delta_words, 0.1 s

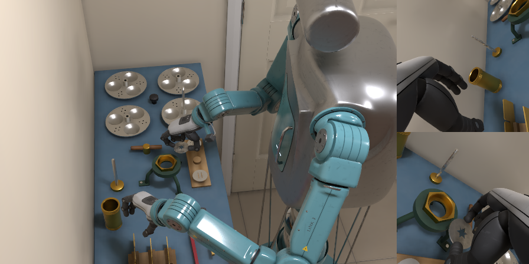R -52 1278 1172, 1 100 0, -97 1 26, 24, tips 17 20 107, 17 74 108, 6 43 66. L -157 1234 875, -34 94 1, 60 23 -77, 56, tips 15 -11 124, 21 -82 125, 4 -83 125. Base. Camera 1386, 0 72 70, 100 0 0

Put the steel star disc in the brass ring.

R left 35 up 5 near 29 tipaway 0 close 15t499503500i501496499m500501498 L right 0 close 1t500500500i500500500m500500500 B500500500
